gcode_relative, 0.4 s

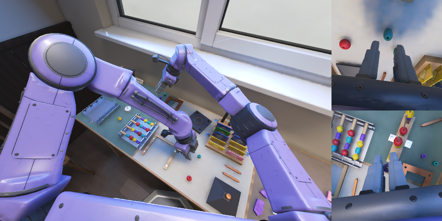R 599 104 179, -6 50 -86, 100 10 -2, 13. L 337 -73 51, -14 -31 -94, 91 -42 0, 27. Base. Head 7 52. Camera 125 10 624, 61 8 -79, 12 -99 0

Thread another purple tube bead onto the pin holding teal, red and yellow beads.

T1 G91 G1 X1.0 Y1.4 Z-0.2 A0.0 B0.0 C0.0 S0.0
